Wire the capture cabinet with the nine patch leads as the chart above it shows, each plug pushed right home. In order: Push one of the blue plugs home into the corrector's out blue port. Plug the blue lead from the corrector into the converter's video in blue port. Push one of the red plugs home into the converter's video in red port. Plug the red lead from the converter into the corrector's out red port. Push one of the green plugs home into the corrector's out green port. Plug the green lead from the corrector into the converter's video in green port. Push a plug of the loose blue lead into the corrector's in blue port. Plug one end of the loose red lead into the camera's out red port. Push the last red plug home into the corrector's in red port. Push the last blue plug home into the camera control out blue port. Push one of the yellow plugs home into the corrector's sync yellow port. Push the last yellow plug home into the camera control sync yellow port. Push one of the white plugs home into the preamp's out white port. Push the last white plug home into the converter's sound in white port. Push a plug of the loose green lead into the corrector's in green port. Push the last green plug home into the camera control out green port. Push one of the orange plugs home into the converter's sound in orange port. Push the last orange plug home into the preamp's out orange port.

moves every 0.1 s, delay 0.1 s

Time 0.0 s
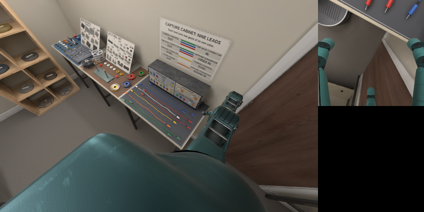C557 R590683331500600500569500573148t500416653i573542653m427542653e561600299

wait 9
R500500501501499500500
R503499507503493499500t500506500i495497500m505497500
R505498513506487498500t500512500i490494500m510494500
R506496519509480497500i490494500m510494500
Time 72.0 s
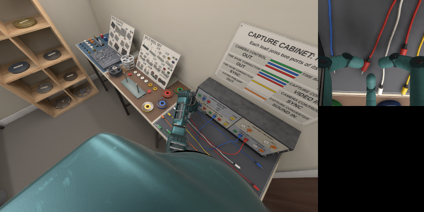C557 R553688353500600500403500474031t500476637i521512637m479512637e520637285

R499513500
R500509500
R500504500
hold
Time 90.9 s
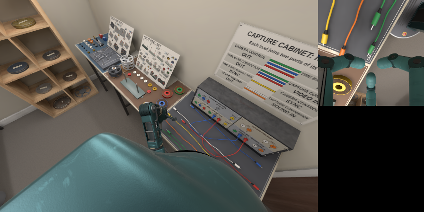C557 R500672329498600500422499438026t500479637i518511636m482511637e502647263

R506526490500502500500m497501500
R507531488500503500500i502501500
R507529489500503500500
R504524494
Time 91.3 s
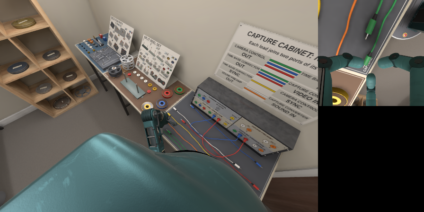C557 R502686324498600500419498441031t500476637i520512636m479512637e505648254

R501518498
R500512500
R500509500
R500505500
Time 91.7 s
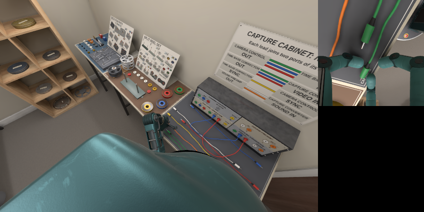C557 R503690324498600500419498441031t500476637i520512636m479512637e506649252

hold
hold
Rt500504500i498499500m503498500
Rt500506500i496498500m505497500
hold
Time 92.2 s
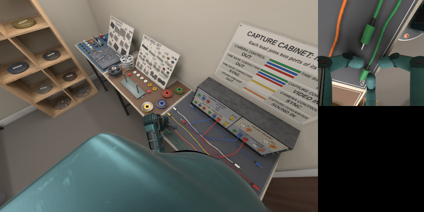C557 R503691324498600500419499441027t500479636i519511636m481511637e506649252

Rt500504500i496498500m505497500
Rt500503500i496498500m505497500
Rt500503500i496498500m505497500
Rt500503500i496498500m505497500
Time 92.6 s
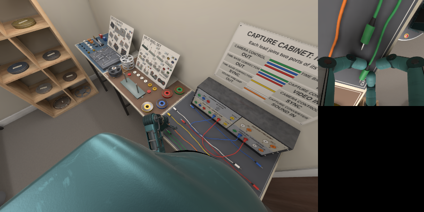C557 R503691324498600500419499441016t500483636i515509636m486508637e506649252

Rt500498500i496497500m505497499
Ri496497500m505497499
Ri496497500m505497499
Ri496497500m505497500
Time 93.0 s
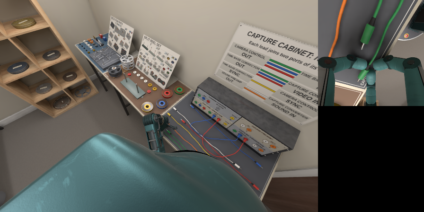C557 R503691324498600500419498441011t500481636i510506637m490506637e506649252

Ri496497500m505497500
Ri495497500m505497499
Rt500502499i499499499m502499498
Rt500505498i497498497m504497496
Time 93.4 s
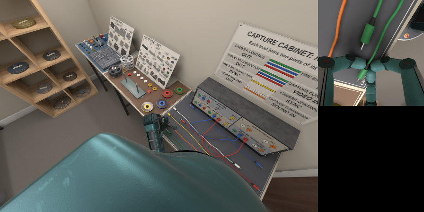C557 R502691324498600500419499441007t500480637i507504637m493504638e506649252

Rt500507496i495497494m507496493
Rt500507496i493496494m508495493
Rt500507497m509495494
hold
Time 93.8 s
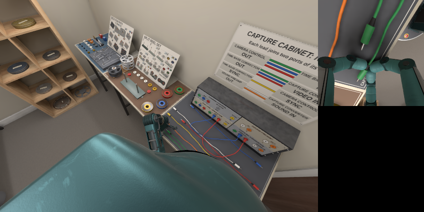C557 R503691324498600500419498441005t500483636i506503635m493504636e506649252

R500500500t500506497
Ri493496495
hold
hold
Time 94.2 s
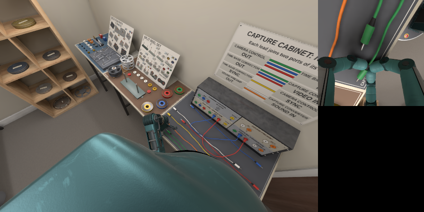C557 R503691324498600500419499441004t500483636i505503636m493504636e506649252

R500496500
R500491500
R502486501
R506483501501502501500
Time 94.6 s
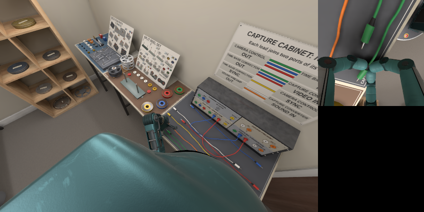C557 R503687324498600500419499441004t500483636i505503636m493504637e506649253

R515480502504509505500
R524478503507517509500
R534481504510525513500
R541485505512530516500
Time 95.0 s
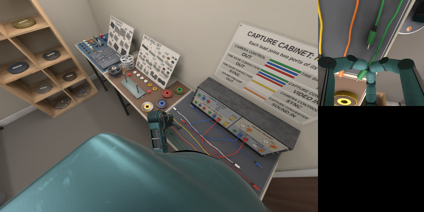C557 R510679326489599509410494456004t500483636i505503636m493504637e508649253

R547489506513531517500
R551491508513531517500
R555494510513532517500
R556497511513532517500
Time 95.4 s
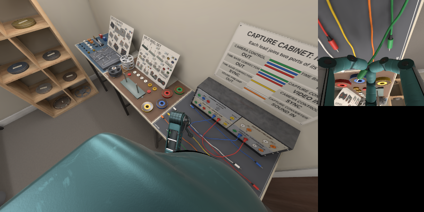C557 R531674330474589537404473498004t500483636i505503636m493504637e512649252

R556501511512532517500
R555503512512532517500
R551506513513532516500
R548508513513531515500
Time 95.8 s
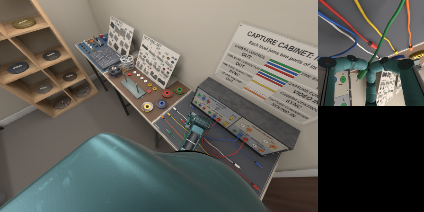C557 R555675336477573565423446533004t500483636i505503636m493504637e519648255

R542511514510525513500
R535513515507518509500
R525513513503510505500
R516510510501503501500
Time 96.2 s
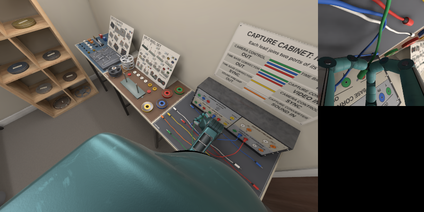C557 R572679342489560579447429547004t500483636i505503636m493504637e525646259

R508505506
R502502501
hold
hold
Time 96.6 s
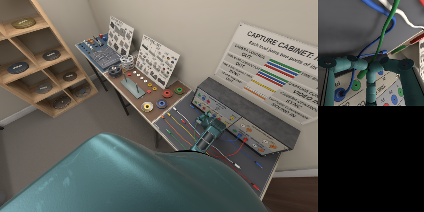C557 R575681344490559580448429547004t500483636i505503636m493504637e526645260

hold
R504499504501497498500
R508498507502493496500
R508498507502494497500
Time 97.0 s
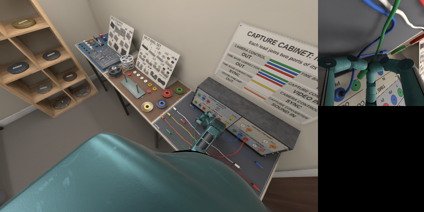C557 R577681346488559580444430543004t500483636i505503636m493504637e528645261

R507499506
R505500505
R504500504
R503499503
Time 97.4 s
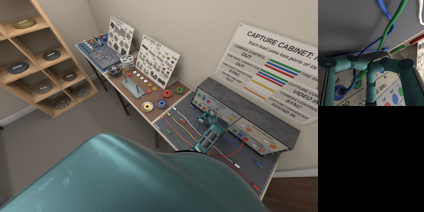C557 R579681348487558580442430541004t500484636i505503636m493504637e530644263

R504498502500501500500
R504497501500503500500
R502497499500504500500
R502495498501506500500
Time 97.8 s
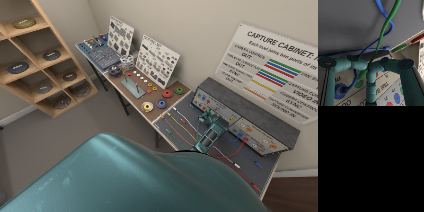C557 R580680348490558581444430543004t500483636i505503636m493504637e530644263

R503494497501508500500
R503493497501509500500
R504493498501509499500
R504493498500509499500
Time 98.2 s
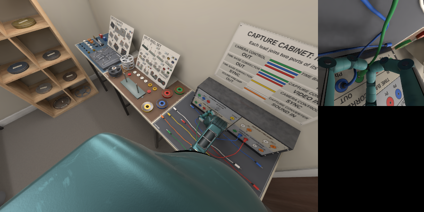C557 R581678347499557582449429549004t500483636i505503636m493504637e527645261

R505493498500508500500
R505494500501506500500
R506496502
R505498502500502499500
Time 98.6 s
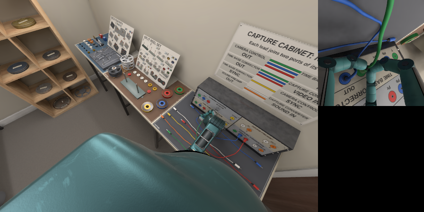C557 R582676346506557582453429553004t500483636i505503636m493504637e527645261

hold
hold
hold
hold
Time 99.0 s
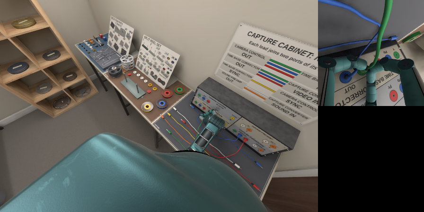C557 R582676347507557582454429554004t500483636i505503636m493504637e527645261

R501500500500500501500
R500501499500501501500t500504498i498499497m505497496
R500500498t500499499i507504499m496502498
R499498495t500496500i512507501m490506500
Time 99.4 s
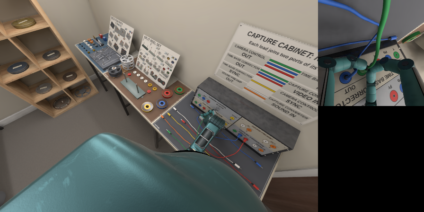C557 R582676347507557582455429554005t500483636i506503636m492504637e526645261

R497495490t500496500i512507501m489507500
R495492484t500496500m489506500
R492490479m495503500
R490489476501501501500m499501500
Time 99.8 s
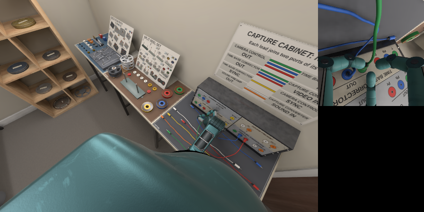C557 R580673340507557582455429554027t500478637i518510636m481511636e524646257

R490489481505507507500
R491492488510514514500
R491494493515521521500t500501500
R492496496518526526500
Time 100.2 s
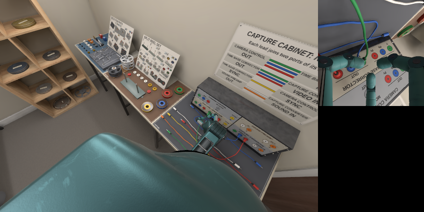C557 R576669335512550586474418551027t500477636i518510636m481511636e518648251

R494498499520528527500
R497499501520528527500
R500502503520528528500
R502504506520529528500
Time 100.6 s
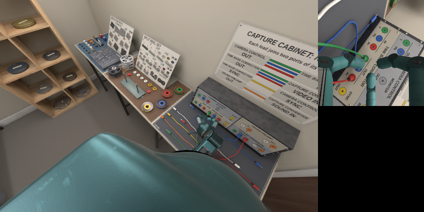C557 R575668335536531588533408519026t500478636i518510636m481511636e512649245

R503507507520528528500
R503509508520528528500
R504510508519527526500
R504510508517525524500
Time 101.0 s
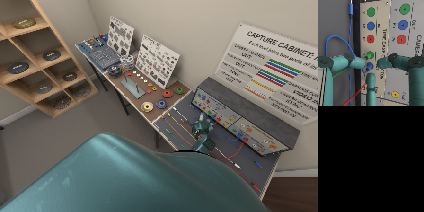C557 R577671338557526578564426478026t500478636i518510636m481511636e509649242

R504510506514521520500
R504509505511515515500
R503505502506508508500
R501501501502503503500
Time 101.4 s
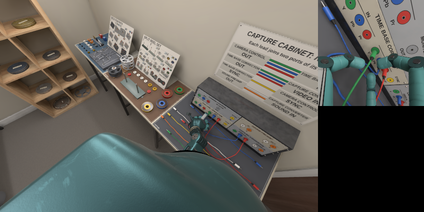C557 R579675340570530565570453446026t500478636i518510636m481511636e509649242

R500500500
hold
R501500501501499499500
R507502507503499496500
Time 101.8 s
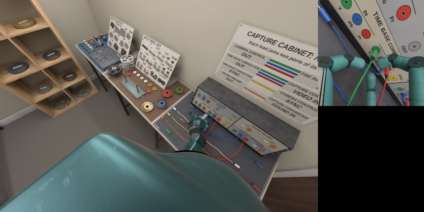C557 R579675340570530565570453446026t500478636i518510636m481511636e509649242

R513504512506500493500t500503500i498499500m502499500
R514503512506500493500t500502499i497499499m502499499
R511501510504500495500t500506497i491495495m508495496
R509500508t500504500i497498500m503499501
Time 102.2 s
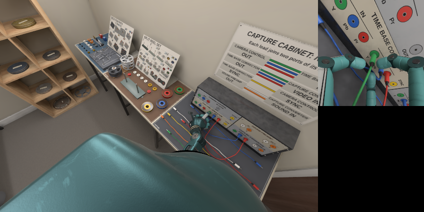C557 R584676344572519567566451442022t500480636i516510636m484509635e512649246

R507500506i497498501m502499502
Rt500502502i499499503m501499503
R501500501t500503501i497498501m503499502
Rt500504500i496498500m503498501
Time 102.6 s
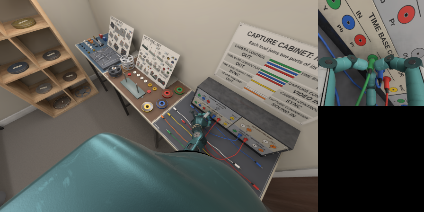C557 R586676346572517567565451442013t500485636i512507636m487507636e513649248

Rt500505500i496497500m501499500
Rt500504497i494496496m506497496
Rt500512491i484491486m516491487
Rt500517486i477487478m523487479
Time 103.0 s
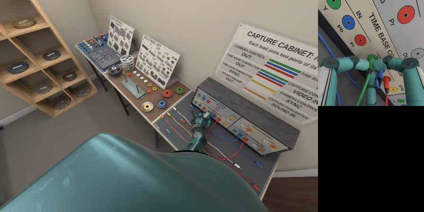C557 R586676347572517567565451442008t500488636i510506637m489506636e514649248

Rt500514489i481489482m519489484
R500502500t500515488i479488480m520488482
Rt500517486i477487477m522487479
R501503501t500519485i475486474m524486476
R502503502
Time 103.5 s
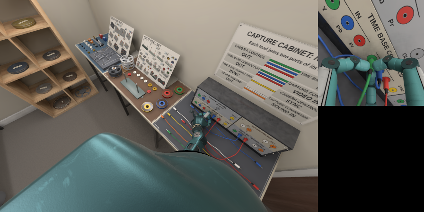C557 R586676347572517567565451442007t500488636i511506637m490506636e514649248

R504502504
R506503506
R508503508
R509503509
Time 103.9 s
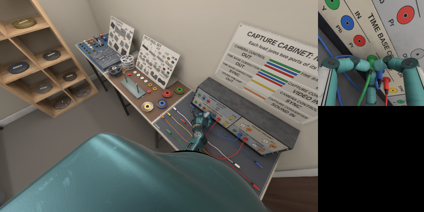C557 R587676348572517567565451442007t500488636i511506636m490506635e515649250

R510503510
R511503511
hold
hold
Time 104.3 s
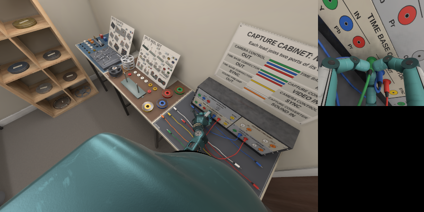C557 R589676349572517567565451442008t500488635i511506635m489506635e517649251

hold
R505503505
R503503502t500518486i475486477m524486478
R502502501t500512490i482489484m518490485
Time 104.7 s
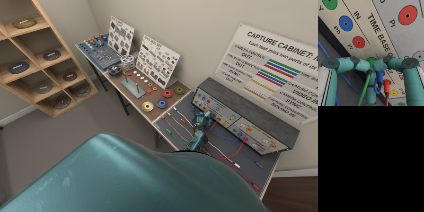C557 R588676349573517567565451442007t500488636i511506636m490506635e516649250

R501501501t500500497i496498495m504498495
R501501501t500491501i506504500m493504500
R500501500t500490502i508505501m491505501
R499500499t500490502i509505502m490506503
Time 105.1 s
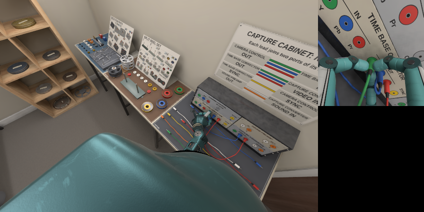C557 R587676348572518567565451442021t500480637i516509636m484509635e515649249

R497499497t500496500i505503501m492504502
R492499493498500502500
R487498488497500503500t500501500m497502501
R483497483495500505500t500501500i499500500
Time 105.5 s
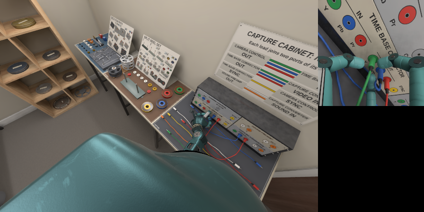C557 R583676344572522566567452444030t500478636i519511636m478513637e512649246

R480493481494501508500m500500501
R486482483497507512500m502499500
R495472485502515515500m503498499
R506464479504523520500m503498499
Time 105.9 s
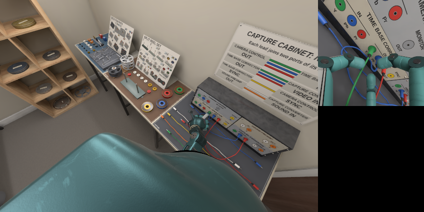C557 R579669337574535558568461438028t500478636i518511636m479512637e508649241

R515461469505528525500
R521466457506530526500
R523474448505529525500
R520483443505526522500
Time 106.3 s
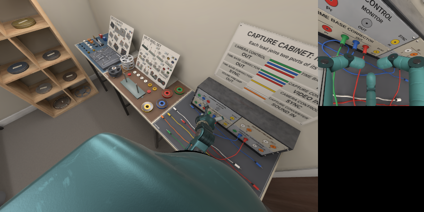C557 R587654316573563527541491409026t500478636i518511636m481511637e511649244

R516491439504524520500
R511498437503522519500
R507502437503521518500
R503507437503520517500
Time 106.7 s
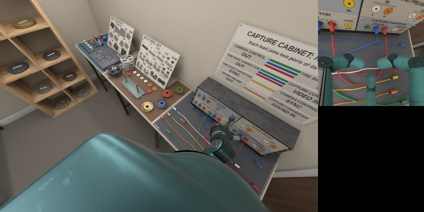C557 R590654291561579511515503401026t500478636i518511636m481511637e512649243

R500510437503519517500
R497513437503519517500
R495515437503519516500
R493518438503519517500
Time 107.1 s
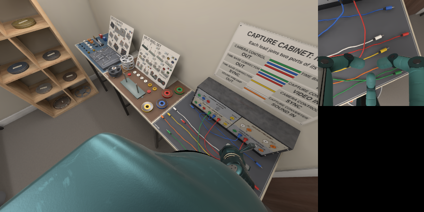C557 R588660261538592501482508402026t500478636i518511636m481511637e511649242

R491521440503520518500
R492525446504522520500
R494526454504523521500
R498522470503521518500
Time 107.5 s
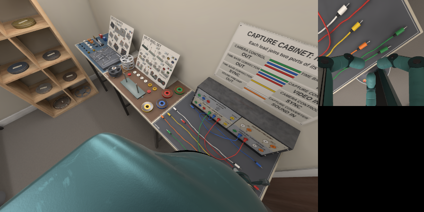C557 R584670239510600499449504414026t500478636i518511636m481511637e515649240

R502517485502517514500
R502509496501509508500
R501503500500503503500
hold
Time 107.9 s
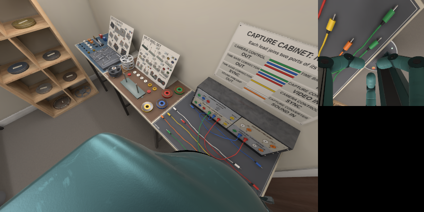C557 R584674237499600500439500421026t500478636i518511636m481511637e519649239

hold
R496504499497505502500t500497500i503502500m497502500
R492508499494511505500t500491500i508505500m493504500
R490510499494513506500t500487504i512507505m488507505
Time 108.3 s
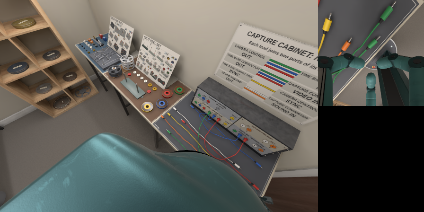C557 R582676237494600495432492428036t500473636i523513636m477513637e517649240

R490510499494513506500t500486510i515508512m485508512
R490510499493513506500t500486514i513508514m487508514
R491510499494512506500
R494512499496507504500
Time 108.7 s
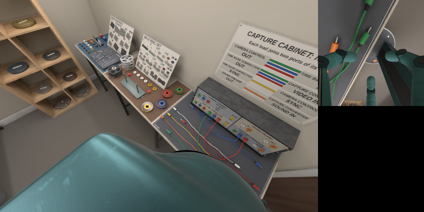C557 R578680236485598489421481441068t500458650i537521650m463521650e514649241

R497514500
R499511500500500500500
R501506500
R506503500
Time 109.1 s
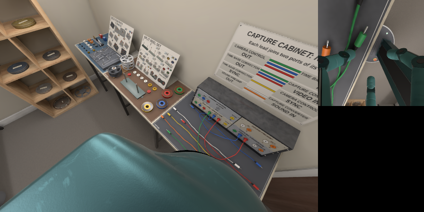C557 R577684236483598488421479443070t500457651i538522651m462522651e513649241

R511501501
R513500501t500498501
R512500501
R507498500
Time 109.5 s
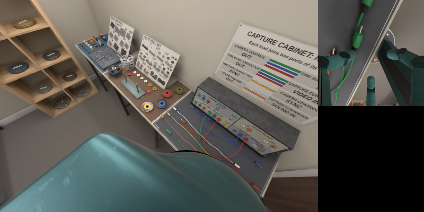C557 R582684236483598488421479443070t500458651i538522651m462522651e517649241

R501496500
R499488500t500498500
R499481500501500499500t500502496i497498496m503499496
R503482501504497495500t500507491i492496489m507496489
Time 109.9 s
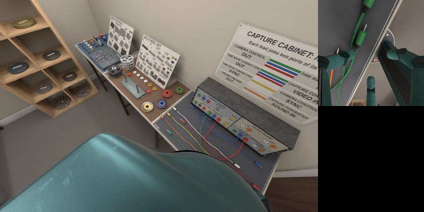C557 R582679236485598489421482442067t500458650i536521649m464521650e519649240

R506486503507494492500t500512487i490494486m510494486
R506488503508492491500t500512489i490494489m510495489
R506489503507493490500t500509493i491495494m509495494
R504494502505496494500t500505497i491495498m509495498
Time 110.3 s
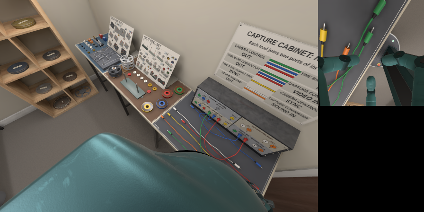C557 R585674238498600498425497434042t500470637i525515637m474515637e517649240

R501498501502498498500i495497500m505497499
Rt500502500i496498500m505497500
Rt500505500
R500502499499501501500t500501500i503502500m497502500
